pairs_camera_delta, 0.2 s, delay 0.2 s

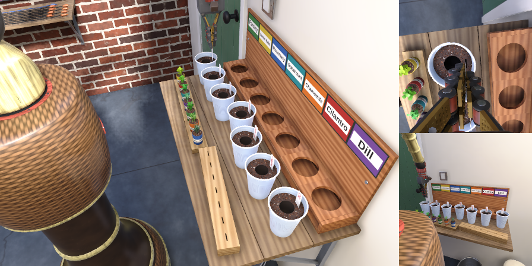R 48 -352 1125, 6 71 70, 98 -16 8, 0. Base. Camera 722, -6 -71 -70

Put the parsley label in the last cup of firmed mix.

position x=+0 y=+8 z=+7 | base forward=+0 left=+0 turn_left=+0.0
